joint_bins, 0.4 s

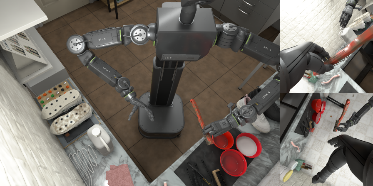R joints 44 86 -84 139 -38 -19 28, 419 -200 326, 91 0 -42, 0 100 0, 81, tips 12 -18 99, 18 96 101, 4 98 101, -11 98 97, -24 95 80. L joints 93 61 -116 111 -28 18 102, 480 124 336, 15 -40 -90, -31 85 -43, 14, tips 15 -26 105, 20 -51 105, 5 -53 105, -9 -36 47, -18 -35 43. Torso joints 863. Base. Camera 791 -204 1271, -49 0 -87, -1 100 0

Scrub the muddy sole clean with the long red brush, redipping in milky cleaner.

128 128 128 127 127 129 129 255 128 128 128 128 128 128 128 128 128 128 128 128 128 128 128 128 127 128 127 128 128 128 0 128 128 128 128 128 128 128 128 128 128 128 128 128 128 128 128 112 154 150
